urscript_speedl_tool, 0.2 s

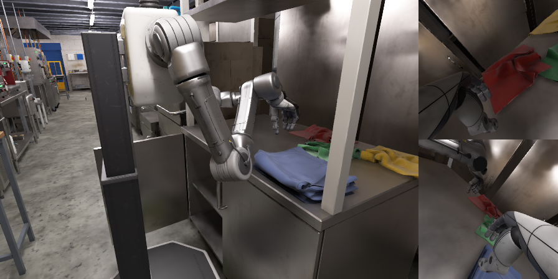R 300 286 956, 7 100 5, 80 -9 59, 48, tips 13 19 134, 25 83 136, 6 83 136, -11 84 131. L 449 346 1293, 0 100 0, -95 0 -32, 48, tips 13 -19 134, 25 -83 135, 6 -83 135, -11 -84 131. Base. Camera 1280, -1 32 95, 100 2 0

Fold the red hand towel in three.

speedl(in_tool([0.000, 0.000, 0.000, 0.00, 0.00, 0.00]), a=5) # right
rq_move(136) # right
set_thumb([0.000, 0.000, 0.000]) # right
set_index([0.000, 0.000, 0.000]) # right
set_middle([0.000, 0.000, 0.000]) # right
set_ring([0.000, 0.000, 0.000]) # right
speedl(in_tool([0.004, -0.037, 0.051, 0.04, 0.00, 0.00]), a=5) # left
rq_move(138) # left
set_thumb([0.000, 0.000, 0.000]) # left
set_index([0.000, 0.000, 0.000]) # left
set_middle([0.000, 0.000, 0.000]) # left
set_ring([0.000, 0.000, 0.000]) # left
set_base([0.000, 0.000, 0.00])
